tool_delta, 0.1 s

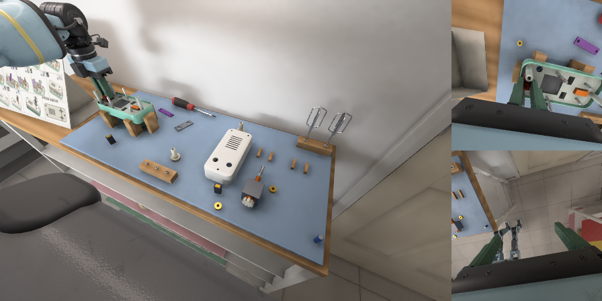R 445 129 47, -1 100 0, 91 0 -42, 110. L -409 315 545, 0 100 1, 90 0 -43, 15. Base. Head 25 48. Camera 427, 0 74 67, 100 0 0

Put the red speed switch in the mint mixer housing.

R500500500 L500500500500500499514 E499500
